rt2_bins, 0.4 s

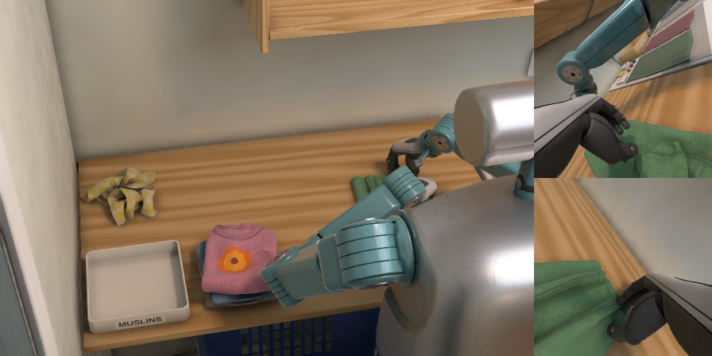R 628 -58 18, 0 0 -100, 94 34 0, 34, tips 15 22 124, 21 72 126, 5 71 126. L 432 -25 72, 12 -10 -99, -77 62 -16, 27, tips 15 -26 124, 21 -68 125, 4 -68 125. Base. Camera -736 576 1234, 75 -16 -64, -20 -98 1

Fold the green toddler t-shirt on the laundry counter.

0 127 128 128 128 128 128 163 128 128 128 127 128 128 127 129 128 138 187 144 134 136 146 183 128 128 128 128 128 128 128 128 128 128 128 128
